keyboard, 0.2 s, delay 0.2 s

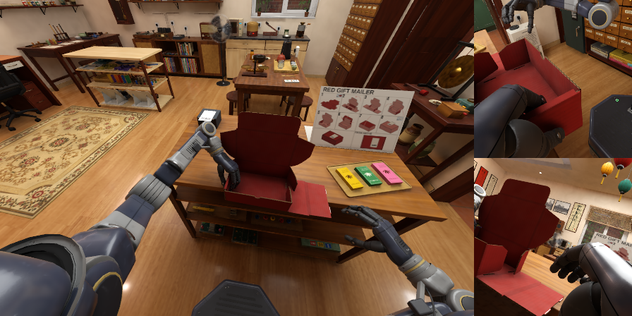R 355 509 204, -47 64 60, -9 -72 69, 71, tips 15 4 124, 21 89 125, 4 89 125, -12 90 122, -27 89 109. L -46 544 375, -9 90 -43, -92 9 38, 2, tips 21 -50 122, 21 -69 125, 4 -66 123, -12 -63 121, -28 -66 109. Base. Camera 1393, 0 71 70, 100 0 0

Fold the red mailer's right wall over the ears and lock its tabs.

R> f43 w7 j1 L> x2
